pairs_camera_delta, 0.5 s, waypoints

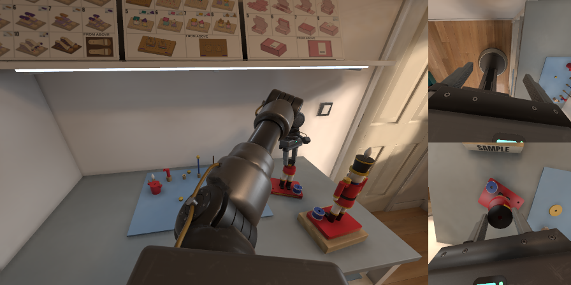R 372 90 801, 9 94 33, -85 24 -46, 52. L -403 131 32, 0 88 47, 9 -46 88, 110. Base. Head -85 28. Camera 635, 0 -88 -47

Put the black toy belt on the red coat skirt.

R: position x=+5 y=+12 z=-4 rotation rx=+0.0 ry=+0.4 rz=+0.2 grip=-9 | L: position x=+0 y=+0 z=+0 | base forward=+0 left=+0 turn_left=+0.0
